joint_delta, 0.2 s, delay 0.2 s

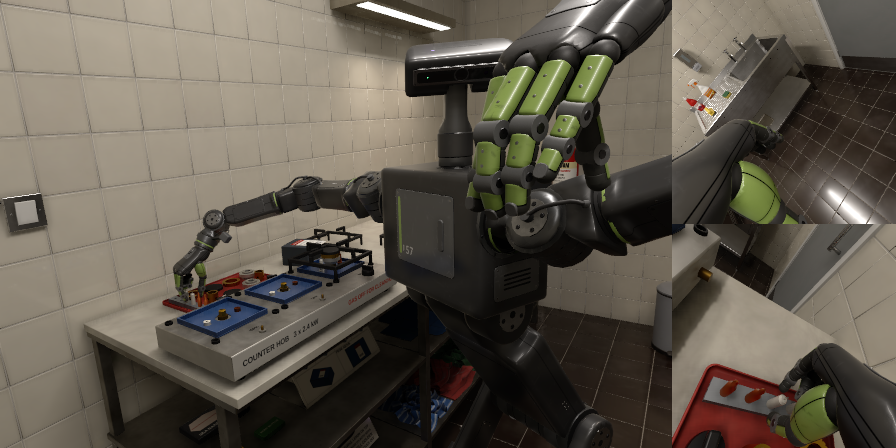R joints 57 85 -71 60 123 -48 -49, 431 -643 904, 0 0 -100, 99 17 0, 14, tips 14 27 125, 15 67 125, 6 44 74, -10 40 66, -21 39 60. L joints 27 115 16 100 115 -90 16, 325 426 1302, 0 0 -100, -100 0 0, 96, tips 15 12 123, 21 -106 124, 4 -106 125, -13 -107 122, -28 -104 102. Torso joints 430. Base. Camera 598 635 1350, -44 -87 -21, -88 46 -6

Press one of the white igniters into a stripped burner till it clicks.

R499502500503500501501494t501507500i501495500m500500500r500500500l500500500 B500500500
